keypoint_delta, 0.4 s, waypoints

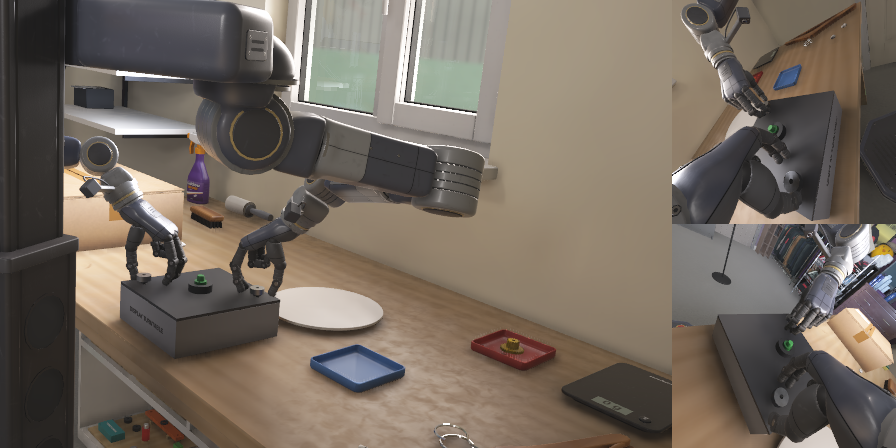R -104 429 1267, 0 100 0, -96 0 29, 42, tips 14 18 124, 24 75 125, 6 75 125, -10 40 66, -22 40 59. L -300 431 1286, 0 100 0, -100 0 9, 46, tips 15 -15 125, 24 -76 125, 6 -76 125, -10 -41 66, -21 -39 60. Base. Camera 523, 2 23 97, 100 -9 0

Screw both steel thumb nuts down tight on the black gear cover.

R496501501505499498496499501t499500500i500500500m500501500r500500500l500500500 L529499506508501500496500501t500494499i500500500m500499500r500500500l500500500 B500500500
